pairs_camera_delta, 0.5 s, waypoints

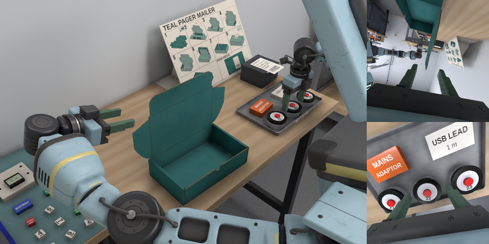R 398 -70 1348, 0 79 62, 77 -40 50, 83. L -152 -10 932, 73 -18 65, -65 -46 61, 50. Base. Camera 824, 1 -79 -62

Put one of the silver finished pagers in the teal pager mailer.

R: position x=+0 y=+21 z=+17 rotation rx=+0.0 ry=-0.1 rz=+0.0 | L: position x=+0 y=+0 z=+0 | base forward=+0 left=+0 turn_left=+0.0
